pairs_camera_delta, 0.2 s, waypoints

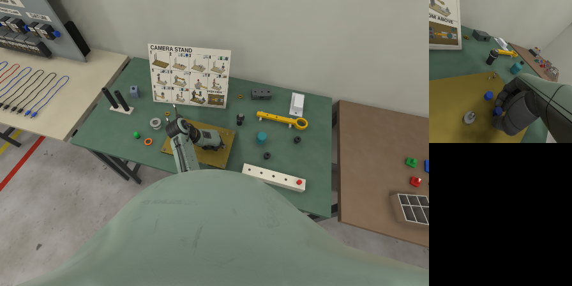R -22 17 961, 0 48 88, 97 -20 11, 22, tips 19 35 149, 31 77 150, 8 75 149, -13 52 67. Base. Camera 882, 0 -49 -87

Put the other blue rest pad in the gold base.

position x=+0 y=+0 z=+0 grip=+16 thumb thumb_x=+1 thumb_y=-10 thumb_z=+0 index index_x=+0 index_y=+5 index_z=+0 middle middle_x=+0 middle_y=+8 middle_z=+0 ring ring_x=+0 ring_y=-3 ring_z=+9
